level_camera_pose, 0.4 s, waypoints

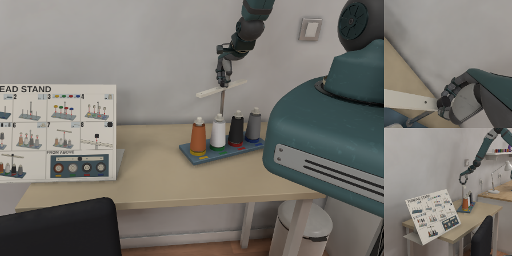R 122 277 943, -1 100 8, -27 -8 96, 18, tips 12 30 124, 24 62 124, 6 62 125. Base. Camera 1309, 1 44 90, 100 -3 0
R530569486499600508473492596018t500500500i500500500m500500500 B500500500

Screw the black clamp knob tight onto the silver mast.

R531569486485599506494493600003t507529489i498487495m500485494
